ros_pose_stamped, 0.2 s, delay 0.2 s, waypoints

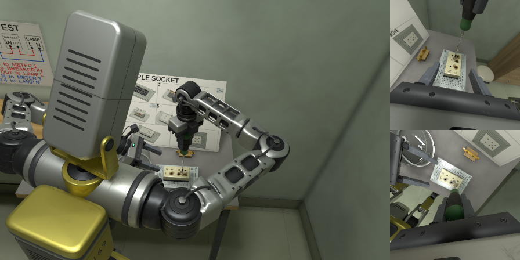R 396 -101 199, 0 -1 -100, 87 -49 1, 29. L 366 -11 99, 30 -83 -47, -94 -34 0, 70. Base. Camera -283 -329 925, 71 21 -68, 35 -93 8
right_pose: {position: {x: 0.3964, y: -0.1008, z: 0.1991}, orientation: {x: 0.862, y: 0.506, z: -0.002, w: 0.004}}
right_gripper: {position: 0.0289}
left_pose: {position: {x: 0.3659, y: -0.0112, z: 0.0988}, orientation: {x: 0.703, y: -0.491, z: 0.421, w: 0.296}}
left_gripper: {position: 0.0701}
base: {forward: 0.0000, left: 0.0000, turn_left: 0.000}

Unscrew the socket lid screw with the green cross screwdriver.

right_pose: {position: {x: 0.3959, y: -0.0993, z: 0.2037}, orientation: {x: 0.995, y: 0.101, z: -0.003, w: 0.006}}
right_gripper: {position: 0.0000}
left_pose: {position: {x: 0.3656, y: -0.0107, z: 0.0987}, orientation: {x: 0.704, y: -0.492, z: 0.419, w: 0.294}}
